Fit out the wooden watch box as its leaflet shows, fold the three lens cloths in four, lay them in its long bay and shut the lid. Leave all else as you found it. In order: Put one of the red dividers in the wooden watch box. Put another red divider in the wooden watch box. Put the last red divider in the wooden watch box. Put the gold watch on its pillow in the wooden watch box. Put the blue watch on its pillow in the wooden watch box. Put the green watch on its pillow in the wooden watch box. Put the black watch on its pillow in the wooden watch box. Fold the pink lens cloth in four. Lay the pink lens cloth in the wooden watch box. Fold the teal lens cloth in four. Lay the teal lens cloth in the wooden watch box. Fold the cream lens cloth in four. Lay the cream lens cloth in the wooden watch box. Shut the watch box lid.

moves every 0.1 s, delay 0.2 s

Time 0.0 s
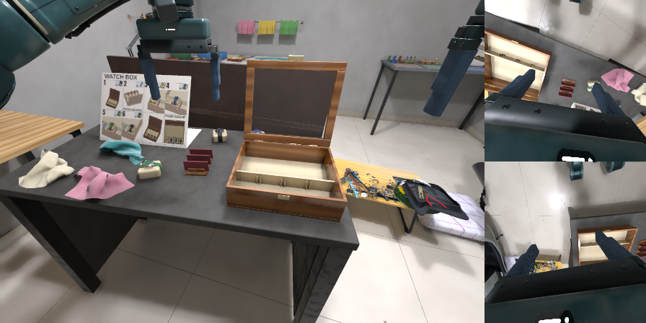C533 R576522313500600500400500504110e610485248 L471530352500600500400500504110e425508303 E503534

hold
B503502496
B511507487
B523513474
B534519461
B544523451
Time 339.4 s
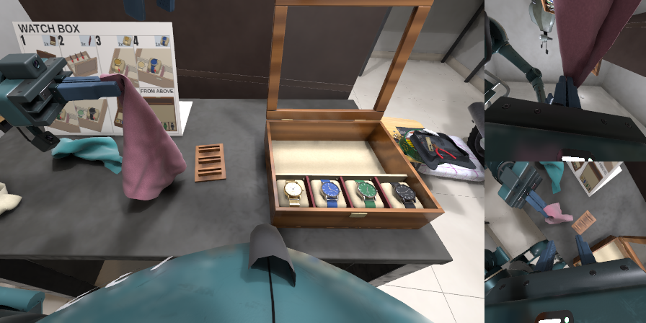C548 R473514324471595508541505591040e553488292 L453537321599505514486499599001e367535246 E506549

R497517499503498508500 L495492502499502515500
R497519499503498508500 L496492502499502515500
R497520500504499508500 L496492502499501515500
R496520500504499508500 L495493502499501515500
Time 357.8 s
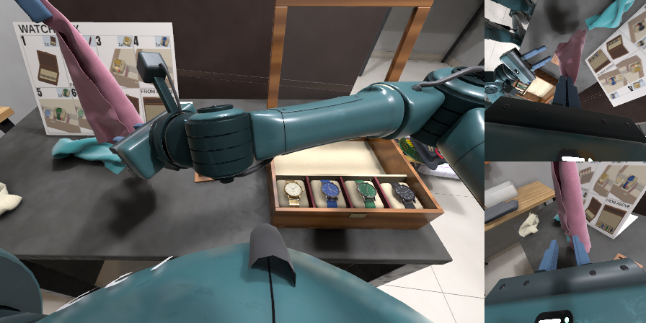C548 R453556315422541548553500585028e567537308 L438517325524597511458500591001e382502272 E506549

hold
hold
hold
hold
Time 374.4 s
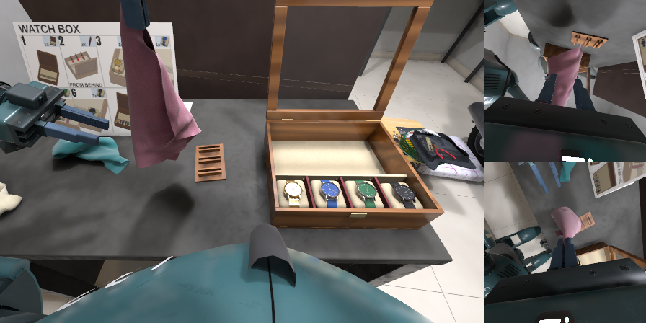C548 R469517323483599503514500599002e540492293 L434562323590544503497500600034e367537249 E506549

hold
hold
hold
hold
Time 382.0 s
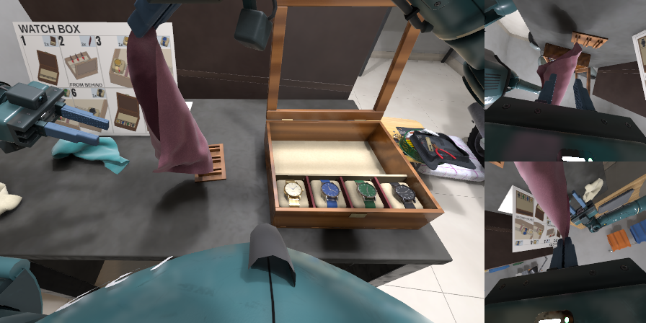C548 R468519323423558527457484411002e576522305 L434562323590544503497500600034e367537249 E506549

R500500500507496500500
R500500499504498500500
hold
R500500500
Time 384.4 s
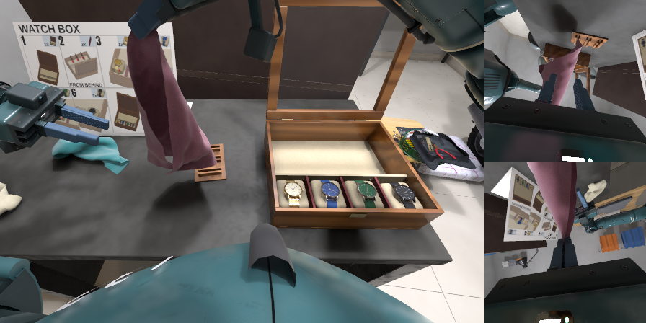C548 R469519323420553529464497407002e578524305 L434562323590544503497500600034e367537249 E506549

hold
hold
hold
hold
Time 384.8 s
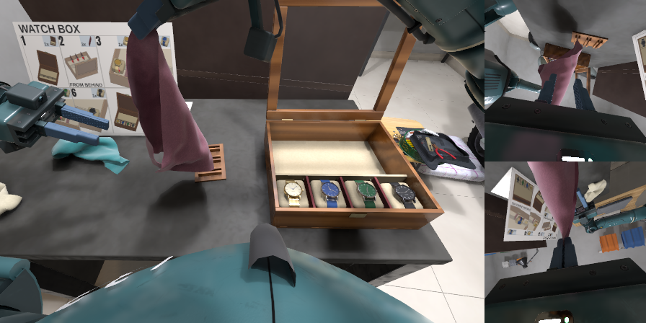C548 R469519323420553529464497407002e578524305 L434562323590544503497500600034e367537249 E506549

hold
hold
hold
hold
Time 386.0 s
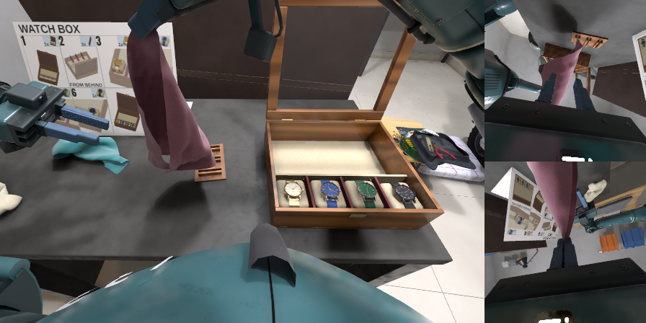C548 R469519323420553529464497407002e578524305 L434562323590544503497500600034e367537249 E506549

hold
hold
hold
hold
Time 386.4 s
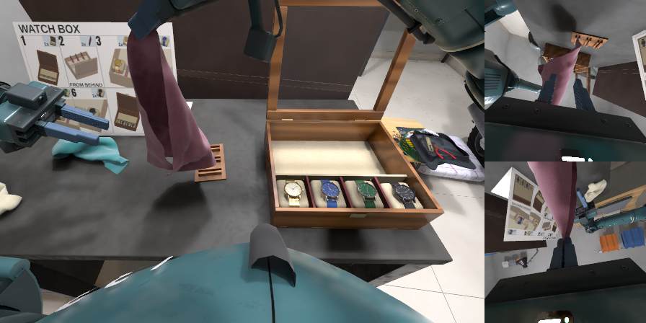C548 R469519323420553529464497407002e578524305 L434562323590544503497500600034e367537249 E506549

hold
hold
hold
hold
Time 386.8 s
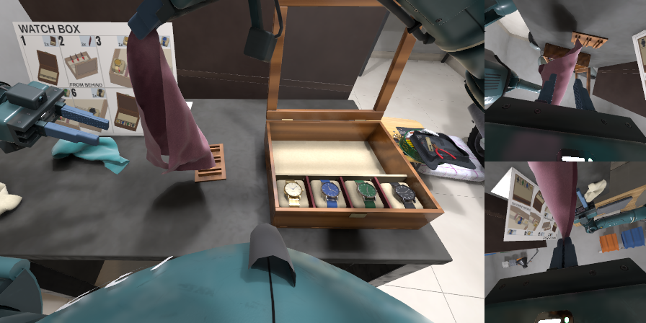C548 R469519323420553529464497407002e578524305 L434562323590544503497500600034e367537249 E506549

hold
hold
hold
hold
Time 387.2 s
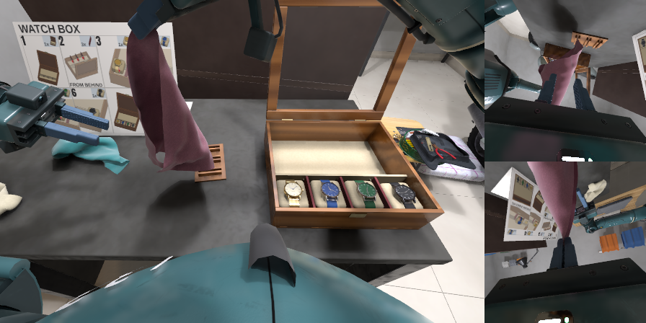C548 R469519323420553529464497407002e578524305 L434562323590544503497500600034e367537249 E506549

hold
hold
hold
hold
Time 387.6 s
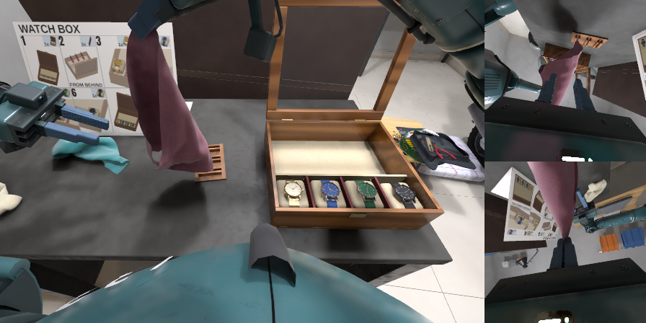C548 R469519323420553529464497407002e578524305 L434562323590544503497500600034e367537249 E506549

hold
hold
hold
hold
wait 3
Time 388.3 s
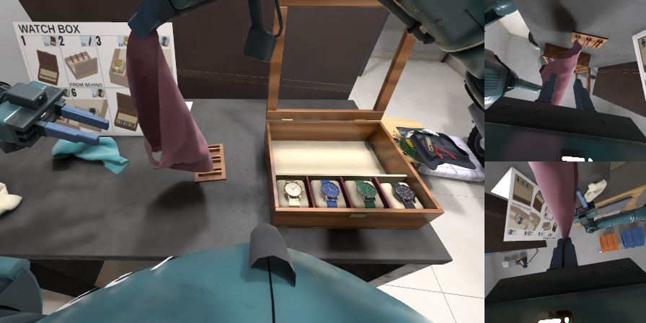C548 R469519323420553529464497407002e578524305 L434562323590544503497500600034e367537249 E506549

hold
hold
hold
hold
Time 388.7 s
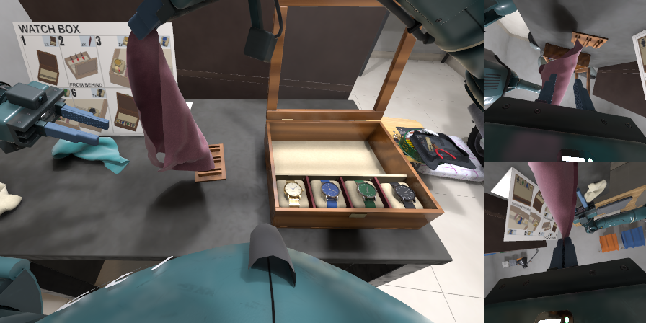C548 R469519323420553529464497407002e578524305 L434562323590544503497500600034e367537249 E506549

hold
hold
hold
hold
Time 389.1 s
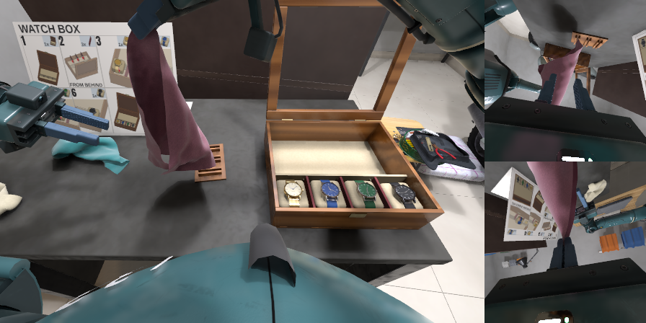C548 R469519323420553529464497407002e578524305 L434562323590544503497500600034e367537249 E506549

hold
hold
R500500501 L502500499500499501500
R499500502 L505501497500498501503
R498500502 L507501495500498501500
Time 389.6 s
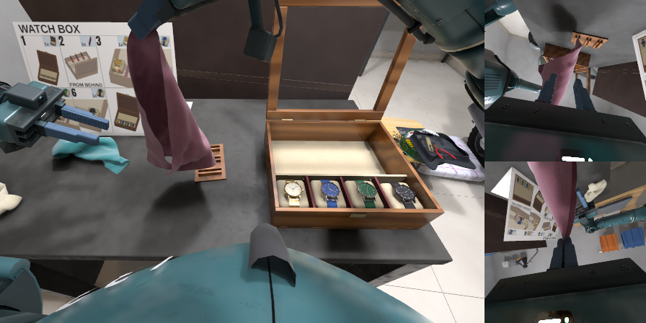C548 R469519323420553529464497407002e578524305 L434562323590544503497500600034e367537249 E506549

R498500502 L509501494500498501495
R498500503 L510500494500497501500
R498500503 L510500494500497502500
R497500503 L510501493500497502500
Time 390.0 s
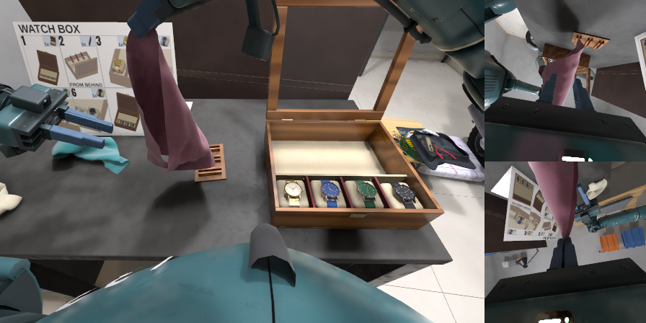C548 R468519324420553529464497407002e578524305 L438562321589545506493500600032e367538246 E506549

R498500503 L510501493500497501500
R498500503 L510500494500497501500
R498500502 L510500494500498502500
R498500503 L510501494500498502500
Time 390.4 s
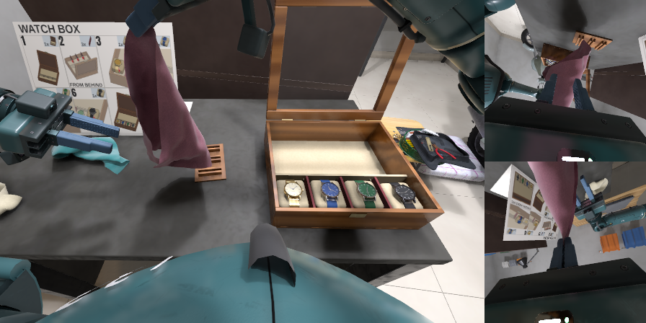C548 R467519325420553529464497407002e577524305 L442563318588547510489500599032e367539243 E506549

R498500503 L509501494500497501503
R498500503 L510500493499497501500
R498500503 L510500493499497501500
R498500503 L510501493500497501500
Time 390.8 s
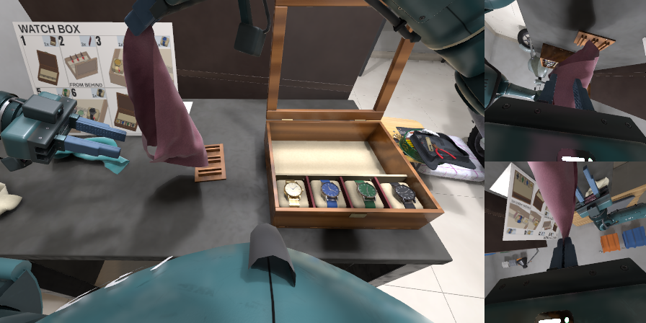C548 R466519326420553529464497407002e576524306 L447563315586550514484500599032e367540241 E506549

R497500502 L510501494500497502497
R497500502 L510500494500497502500
R498500503 L510500494500498501500
R498500504 L510501494500498501500
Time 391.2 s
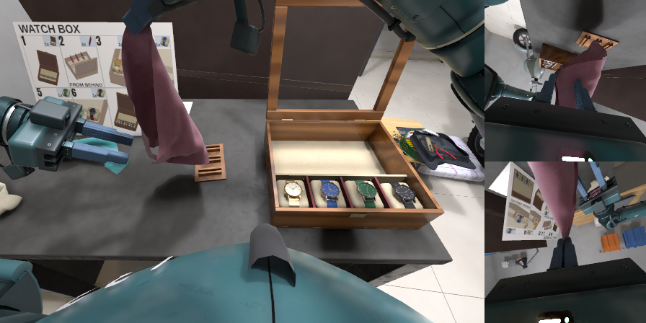C548 R465519327420553529464497407002e575524306 L451563313584552517480500598035e367540239 E506549

R498500503 L510501493500497502500
R498500503 L509501494500497501504
L508500494499498501500
R499500502 L506500496499498501500
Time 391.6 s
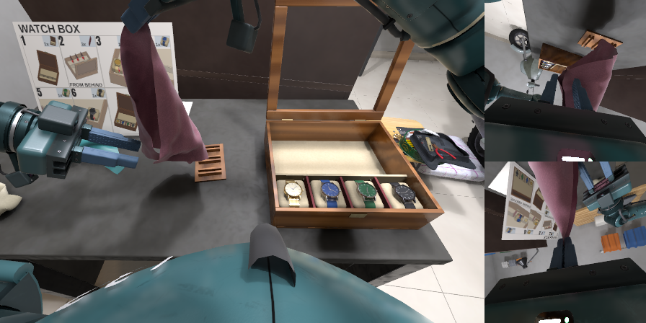C548 R464519329420553529464497407002e574524306 L455563310582554520477499597028e367540238 E506549

L505500497
hold
R499500500
hold
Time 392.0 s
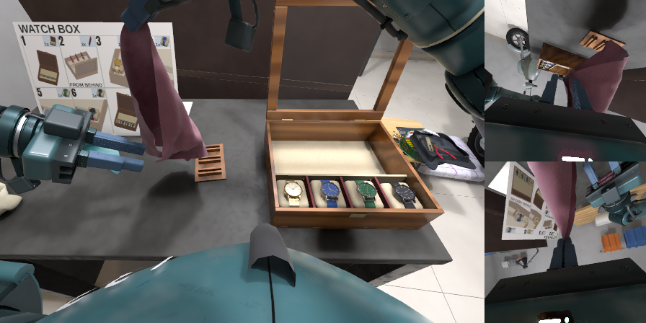C548 R464519330420553529464497407002e573524306 L458564309581554522474500597028e367540238 E506549

R500500500
hold
hold
hold
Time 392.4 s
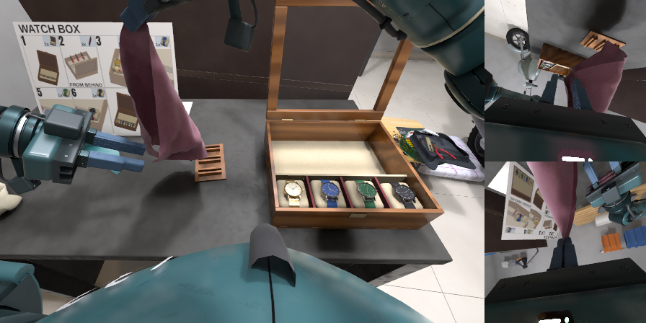C548 R463519330420553529464497407002e573524306 L458564309581554521474500597028e367540238 E506549

hold
hold
hold
hold
hold
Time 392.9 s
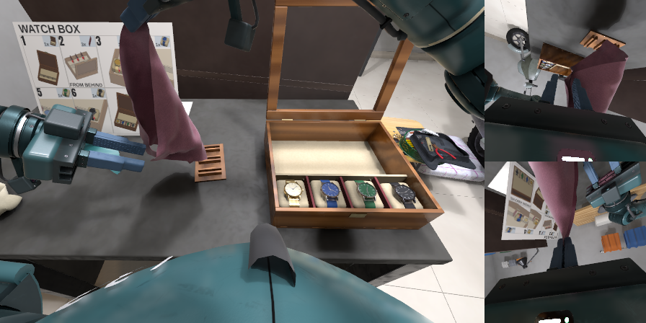C548 R464519329420553529464497407002e573524306 L458564309581554521474500597028e367540238 E506549

hold
hold
hold
hold
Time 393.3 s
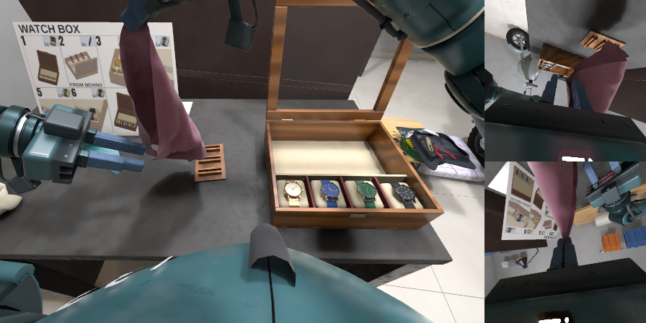C548 R464519329420553529464497407002e573524306 L458564309581554521474500597028e367540238 E506549

hold
hold
hold
hold
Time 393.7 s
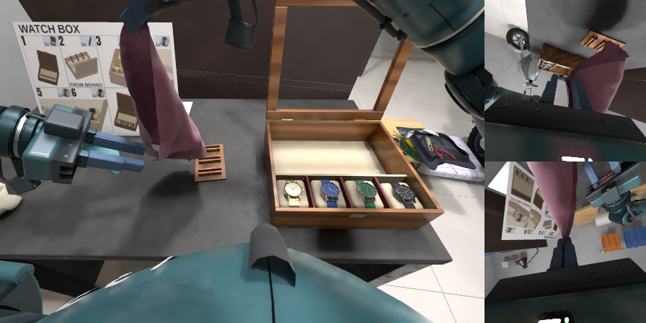C548 R464519330420553529464497407002e573524306 L458564309581554521474500597028e367540238 E506549

hold
hold
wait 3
L500501500503502501503
L501502500507504502495
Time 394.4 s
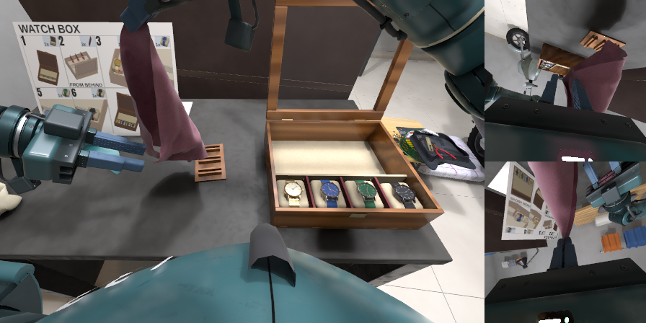C548 R464519329420553529464497407002e573524306 L458564309581554521474500597028e367540238 E506549

L502503499510507503500
L502503499512509503494
L502504499513509503500e501505501
L503504500512507503500e500503501
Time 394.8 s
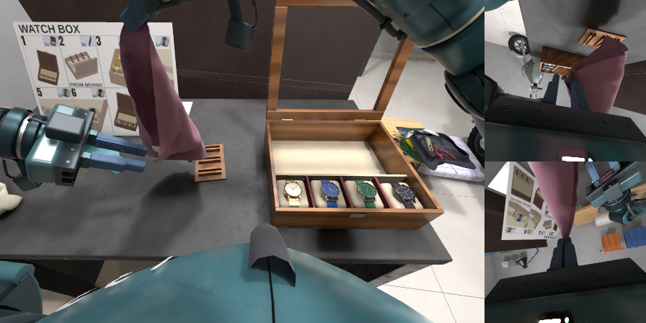C548 R464519329420553529464497407002e573524306 L458564308581555521482489598021e367540238 E506549

L504504500509505502500e501501503
L506505500506504502500
L507505501
L507505501501501500500
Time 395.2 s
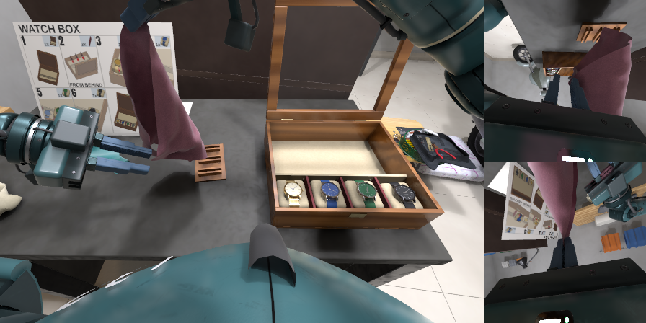C548 R464519329420553529464497407002e573524306 L460566308581554522492473596021e367540239 E506549

L507505502
L507505502
L507504502
L506503501
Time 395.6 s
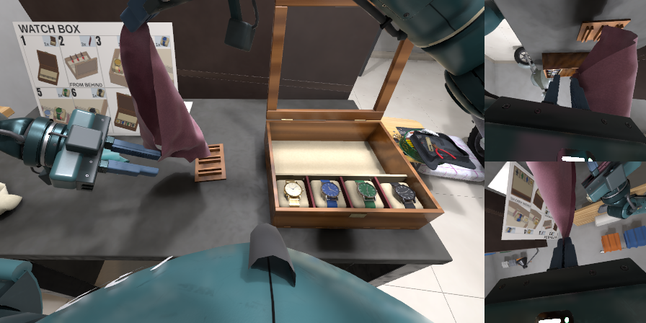C548 R464518329420553529464497407002e573524306 L463568309581554522494471596021e367539242 E506549

L505503501
L503503501
hold
hold
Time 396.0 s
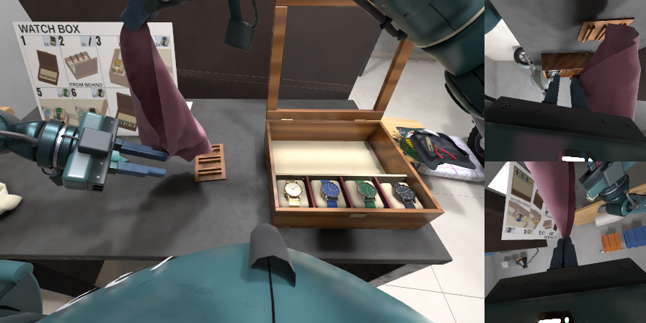C548 R464518329420553529464497407002e573524306 L465570310581554522494471596021e367538245 E506549

L500500500
hold
hold
hold
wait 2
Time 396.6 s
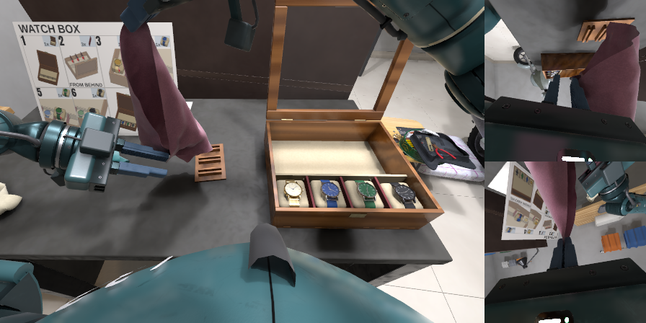C548 R464519329420553529464497407002e573524306 L465570310581554522494471596021e367538246 E506549

hold
hold
hold
hold
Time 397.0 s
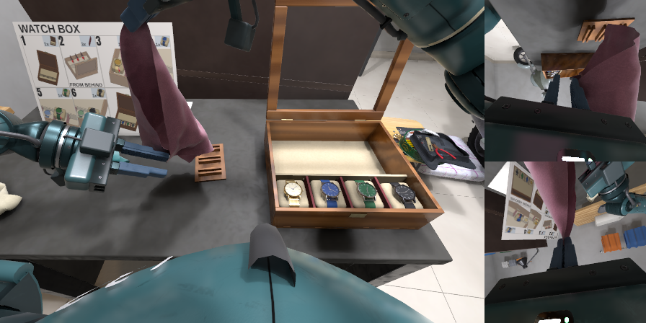C548 R464519329420553529464497407002e573524306 L465570310581554522494471596021e367538246 E506549

hold
L499499500
L498498501500500500504
L497497501
L496497501
L496497501
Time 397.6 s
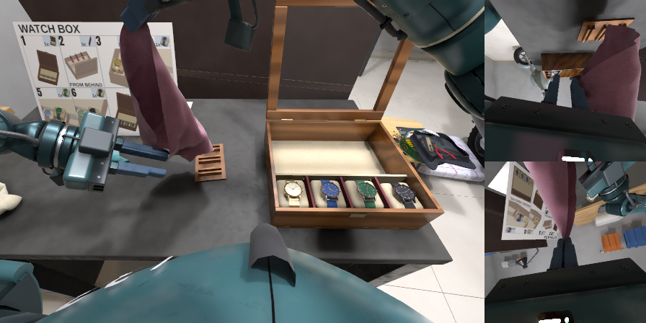C548 R464519329420553529464497407002e573524306 L465570310581554522494471596025e367538245 E506549

L496497501
L496496501
L496496501500500500503
L497498501500500500503
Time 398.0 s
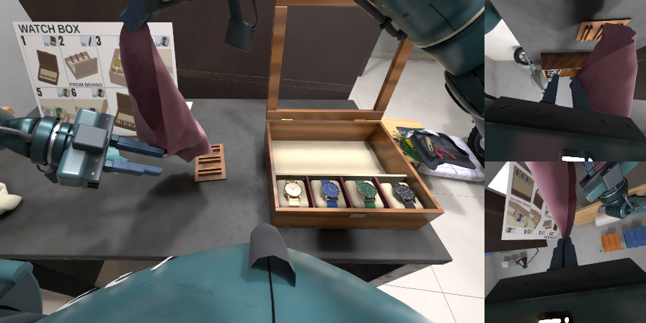C548 R464519329420553529464497407002e573524306 L463568310581554522494471596025e367538244 E506549

L498499501500500500495
hold
hold
hold
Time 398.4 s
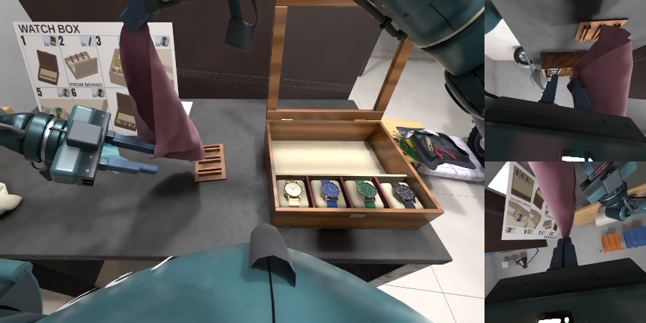C548 R464519329420553529464497407002e573524306 L462567311581554522494471596024e367539243 E506549

hold
hold
hold
hold
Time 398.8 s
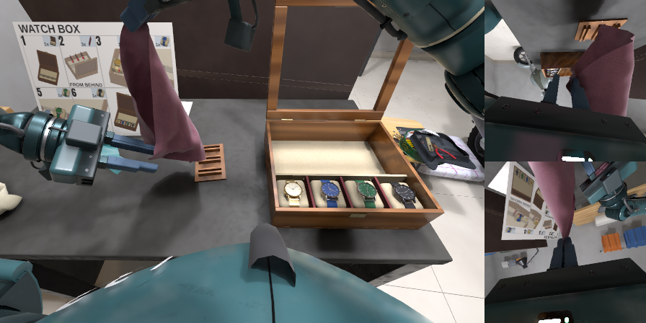C548 R464519329420553529464497407002e573524306 L462567311581554522494471596023e367539243 E506549

hold
hold
hold
hold
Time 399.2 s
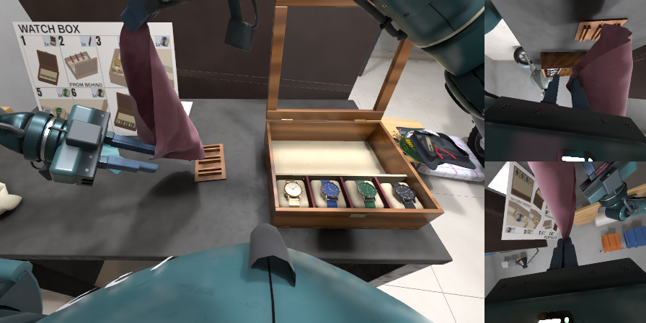C548 R464519329420553529464497407002e573524306 L462567311581554522494471596023e367539243 E506549

hold
hold
hold
hold
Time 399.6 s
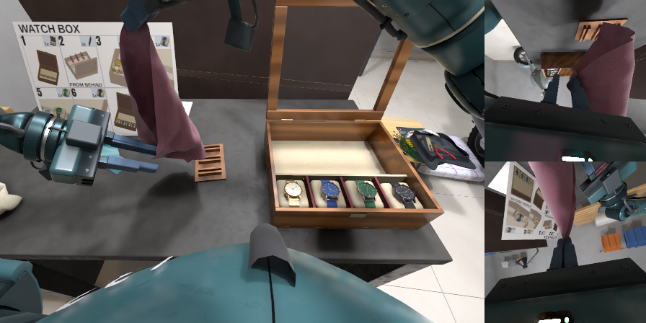C548 R464519329420553529464497407002e573524306 L462567311581554522494471596023e367539243 E506549

hold
L500502501
L501504502
L501505503
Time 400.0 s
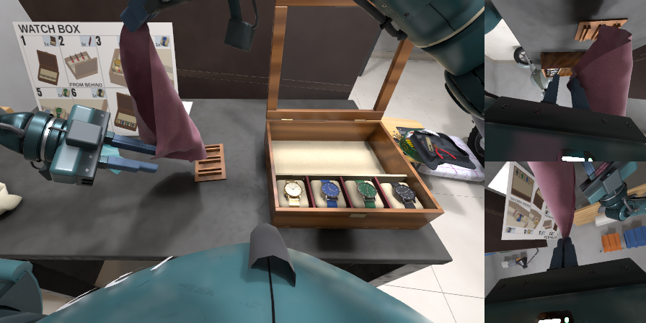C548 R464519329420553529464497407002e573524306 L462567311581554522494471596023e367539243 E506549

L501505503
L501505503
L501505502
hold
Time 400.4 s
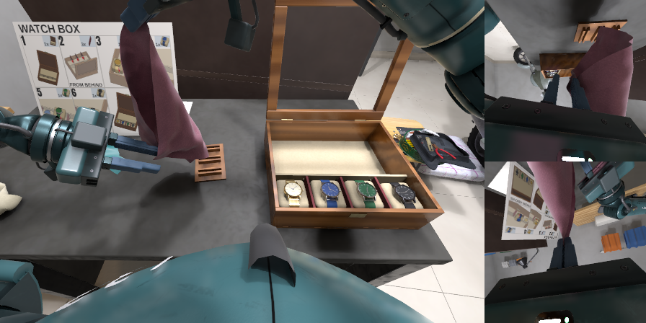C548 R464519329420553529464497407002e573524306 L462569312581554521494471596023e367538245 E506549

L500501501
hold
L500500500
hold
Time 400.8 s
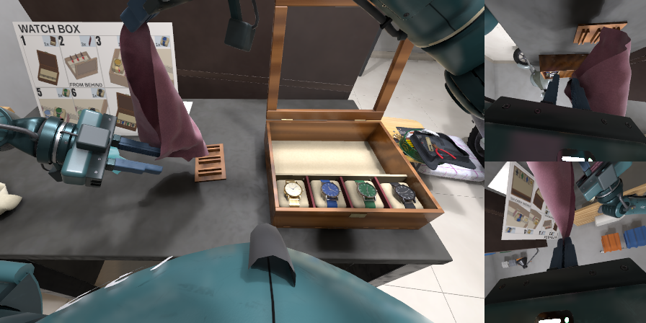C548 R464518329420553529464497407002e573524306 L463570312581554522494471596023e367538246 E506549

hold
hold
hold
hold
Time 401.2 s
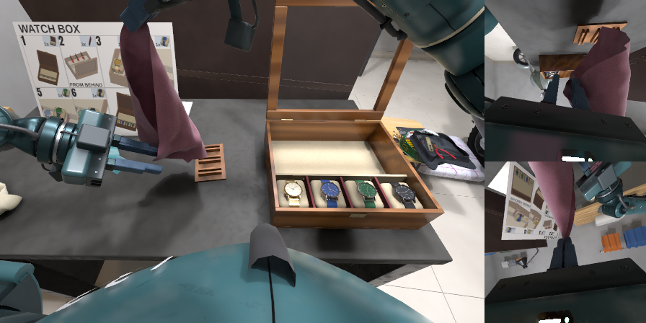C548 R464519329420553529464497407002e573524306 L463570312581554522494471596023e367538246 E506549

hold
hold
hold
hold
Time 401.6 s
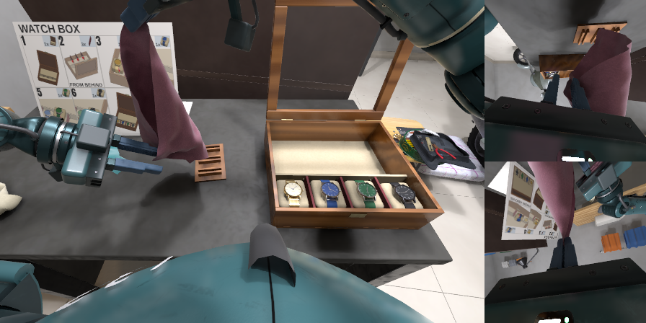C548 R464519329420553529464497407002e573524306 L463570312581554522494471596023e367538246 E506549

hold
hold
hold
hold
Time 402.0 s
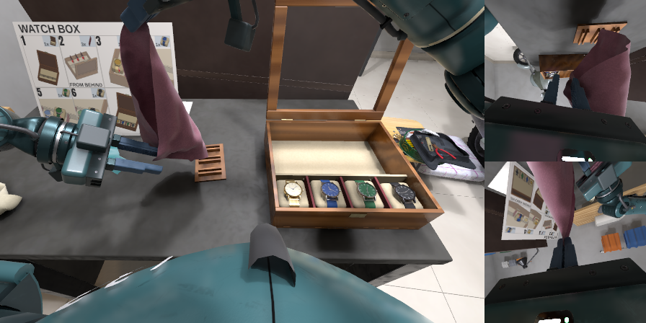C548 R464519329420553529464497407002e573524306 L463570312581554522494471596023e367538246 E506549

hold
hold
hold
hold
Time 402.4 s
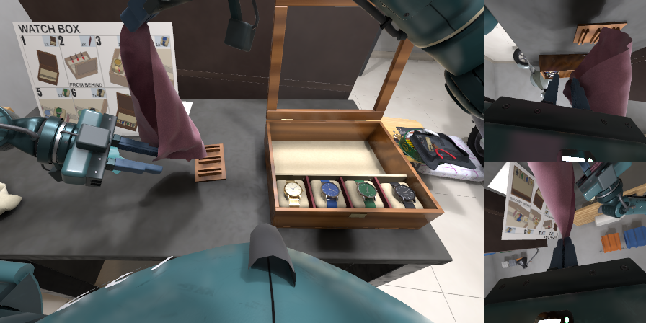C548 R464519329420553529464497407002e573524306 L463570312581554522494471596023e367538246 E506549

hold
L500500501500500500489
L501500503500500500477
L501500503
L501500503
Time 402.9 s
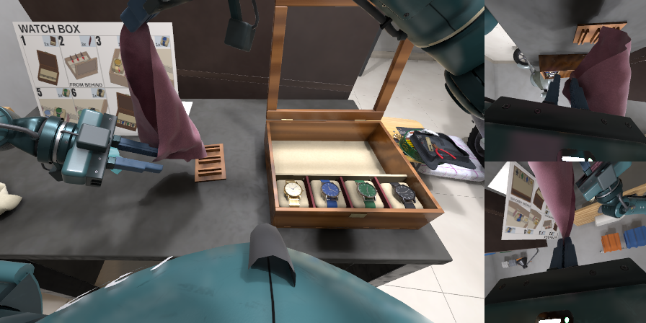C548 R464519329420553529464497407002e573524306 L463570313581554522494471596015e367538246 E506549

hold
hold
hold
hold
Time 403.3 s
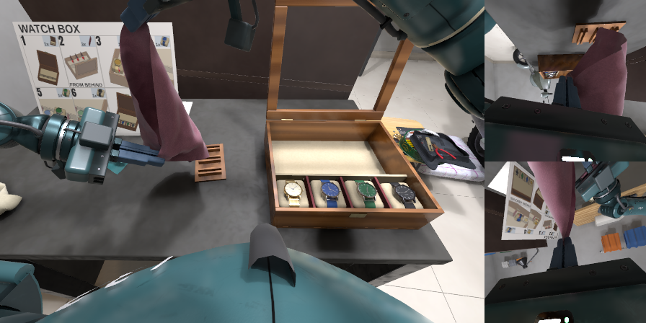C548 R464519329420553529464497407002e573524306 L463570314581554522494471596001e367537247 E506549

hold
hold
hold
hold
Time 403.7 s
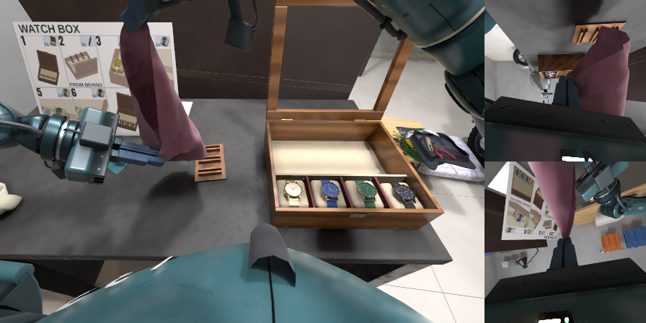C548 R464519329420553529464497407002e573524306 L463570314581554522494471596001e367537247 E506549

hold
hold
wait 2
R500501500497502500500 L497498501498499500500
R500501500492504500500 L494496501495497501500
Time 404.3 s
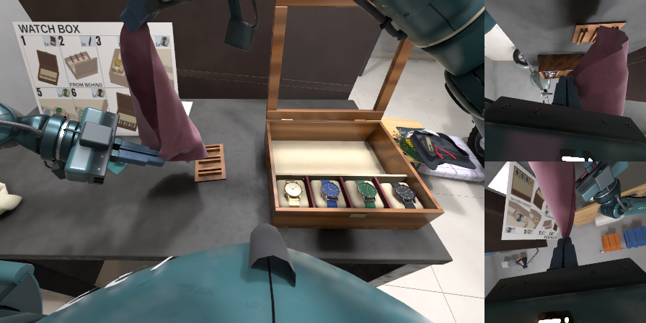C548 R464519329420553529464497407002e573524306 L463570314581554522494471596001e367537247 E506549

R500501499488506499500 L490495501493496501500
R501502499485507499500 L488494502491495500500
R501502499484508499500 L487493502490495500500
R501502499484509499500 L488493502490495501500
